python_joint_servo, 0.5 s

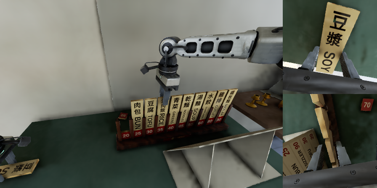R joints 119 37 -114 90 -68 84 -43, 485 -193 237, 1 1 -100, 100 -1 1, 30. L joints 88 68 -107 93 -102 75 -63, 434 434 43, 1 19 -98, -100 1 0, 49. Torso joints 351. Base. Camera 128 -19 498, 84 -18 -52, -21 -98 0
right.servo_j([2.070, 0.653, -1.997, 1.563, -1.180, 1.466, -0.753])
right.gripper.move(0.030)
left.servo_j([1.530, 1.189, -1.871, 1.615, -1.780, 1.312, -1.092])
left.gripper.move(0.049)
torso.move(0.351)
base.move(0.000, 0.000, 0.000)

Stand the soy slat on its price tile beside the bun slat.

right.servo_j([2.179, 0.619, -1.927, 1.520, -0.943, 1.504, -0.301])
left.servo_j([1.616, 1.293, -1.752, 1.827, -1.435, 1.270, -1.000])
left.gripper.move(0.036)
torso.move(0.352)
